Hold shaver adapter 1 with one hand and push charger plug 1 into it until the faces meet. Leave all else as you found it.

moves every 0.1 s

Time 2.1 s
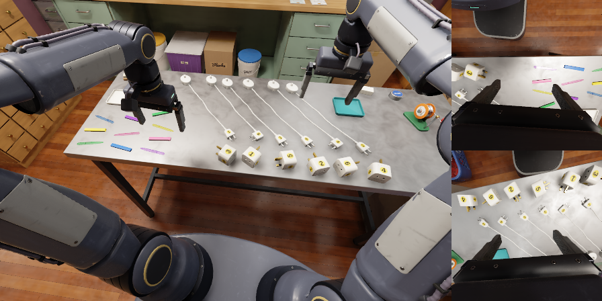C555 R570596360500600500403500523110e577541282 L457609347500600500403500523110e431533275

R500499499500500500460 L500499499500500500460
R498501498499501501460 L502500500499499500460
R493504496498502502460 L507502502498497499460
R487508493496504503500 L514504504496494497500
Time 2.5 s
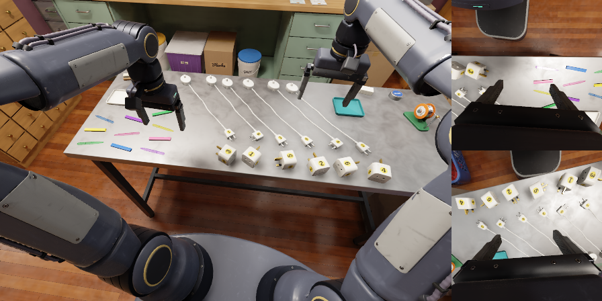C555 R568597359498600498403499525107e577541282 L459610348501600497402502520091e432533277

R479511490495506504500 L520506506493491496460
R474514488493508506463 L525509509491488496468
R470515486491509507500 L528510511490487495500
R468516485490509506500 L530510511489486495500
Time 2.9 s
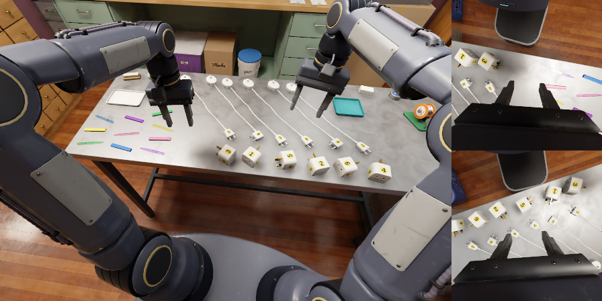C555 R556603354489598487407494537063e575542283 L471614353510598484400510501052e437535289

R468517485490509506500 L530510511489486496500
R469517486490509506500 L530510511489486497500
R469516486490509506500 L530510511488486497500
R468516485489509506500 L531510511487486497500
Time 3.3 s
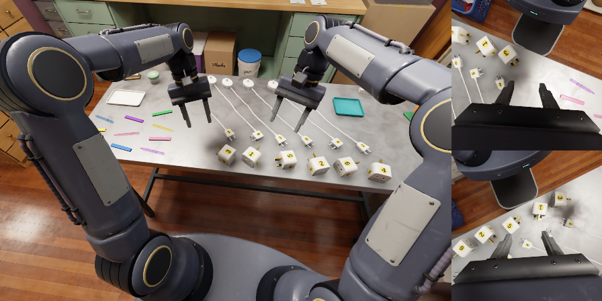C555 R542611348478594474414494550063e573543287 L484619358519593470403512478052e444540304

R469516485489508506500 L530509511487487498500
R469517486489508505500 L530509511487487499500
R471518487490508504500 L530510511487487499500
R475519488491507503500 L528512510488488499500
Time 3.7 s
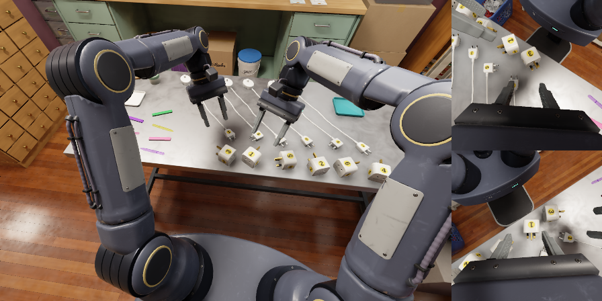C555 R529619342468587463421497561063e570546291 L497623363527586456410507457052e451548318

R479520490492506503500 L526516509488490499500
R485518493494504502500 L521517507490492500500
R492513495497502502500 L514515505494494500500
R496508496499501501500 L509510502496496500500
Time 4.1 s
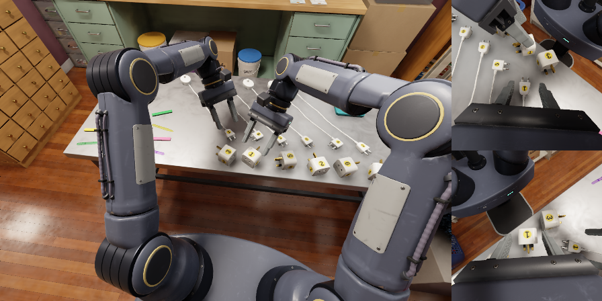C555 R523626339463583458424500565063e569548295 L505630366532579448415500447052e457556327

R498503498 L504505501
R499500499500500500500
hold
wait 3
R501499499 L500499498
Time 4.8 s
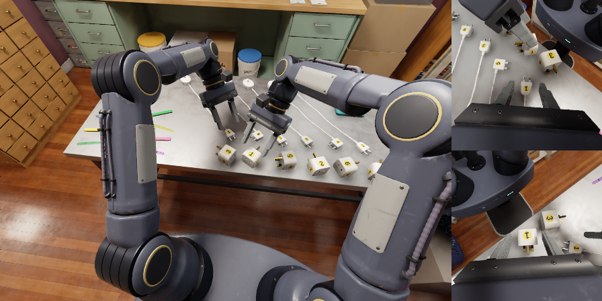C555 R523627339463583458424500565063e569549295 L505631366533579448416500446052e458558328

hold
hold
hold
R500503498 L500502498
R499507498 L500506498
